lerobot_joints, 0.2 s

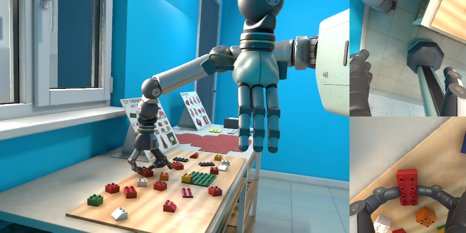R joints 88 22 -123 52 -60 18 -94, 665 -277 22, 1 0 -100, -77 -64 -1, 26, tips 0 -22 128, 23 101 131, 0 22 129, -23 101 130. L joints 139 58 -126 133 -79 22 -111, 395 290 279, 0 0 -100, 0 -100 0, 126, tips 0 76 145, 23 -74 147, 0 -74 147, -23 -74 147. Torso joints 744. Base. Camera 501 863 373, 5 -99 -12, -100 -6 5
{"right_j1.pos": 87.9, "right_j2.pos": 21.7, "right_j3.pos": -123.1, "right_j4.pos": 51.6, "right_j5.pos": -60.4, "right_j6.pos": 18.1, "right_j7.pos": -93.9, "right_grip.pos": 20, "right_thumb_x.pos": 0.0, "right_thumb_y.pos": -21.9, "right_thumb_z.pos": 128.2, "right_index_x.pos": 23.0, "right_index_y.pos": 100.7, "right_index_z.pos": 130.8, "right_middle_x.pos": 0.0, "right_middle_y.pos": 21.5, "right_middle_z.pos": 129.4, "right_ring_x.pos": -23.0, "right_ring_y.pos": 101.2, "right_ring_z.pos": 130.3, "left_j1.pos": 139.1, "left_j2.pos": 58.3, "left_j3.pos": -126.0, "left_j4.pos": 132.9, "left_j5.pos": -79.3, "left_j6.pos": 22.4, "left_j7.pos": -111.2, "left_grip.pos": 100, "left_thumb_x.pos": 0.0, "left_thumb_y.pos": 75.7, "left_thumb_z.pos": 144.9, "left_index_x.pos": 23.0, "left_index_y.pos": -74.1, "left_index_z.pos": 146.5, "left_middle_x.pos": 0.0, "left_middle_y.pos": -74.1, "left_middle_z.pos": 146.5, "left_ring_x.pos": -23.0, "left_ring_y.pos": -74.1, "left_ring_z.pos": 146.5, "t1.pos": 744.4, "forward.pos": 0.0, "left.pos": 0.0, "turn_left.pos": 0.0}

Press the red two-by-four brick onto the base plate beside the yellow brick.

{"right_j1.pos": 88.3, "right_j2.pos": 21.8, "right_j3.pos": -123.1, "right_j4.pos": 51.8, "right_j5.pos": -60.8, "right_j6.pos": 18.2, "right_j7.pos": -93.9, "right_grip.pos": 9, "right_thumb_x.pos": 0.0, "right_thumb_y.pos": -3.9, "right_thumb_z.pos": 117.7, "right_index_x.pos": 23.0, "right_index_y.pos": 94.3, "right_index_z.pos": 135.7, "right_middle_x.pos": 0.0, "right_middle_y.pos": -6.9, "right_middle_z.pos": 111.4, "right_ring_x.pos": -23.0, "right_ring_y.pos": 94.5, "right_ring_z.pos": 136.0, "left_j1.pos": 139.1, "left_j2.pos": 58.3, "left_j3.pos": -126.0, "left_j4.pos": 132.9, "left_j5.pos": -79.3, "left_j6.pos": 22.4, "left_j7.pos": -111.2, "left_grip.pos": 100, "left_thumb_x.pos": 0.0, "left_thumb_y.pos": 75.8, "left_thumb_z.pos": 144.9, "left_index_x.pos": 23.0, "left_index_y.pos": -74.1, "left_index_z.pos": 146.5, "left_middle_x.pos": 0.0, "left_middle_y.pos": -74.1, "left_middle_z.pos": 146.5, "left_ring_x.pos": -23.0, "left_ring_y.pos": -74.1, "left_ring_z.pos": 146.5, "t1.pos": 744.4, "forward.pos": 0.0, "left.pos": 0.0, "turn_left.pos": 0.0}
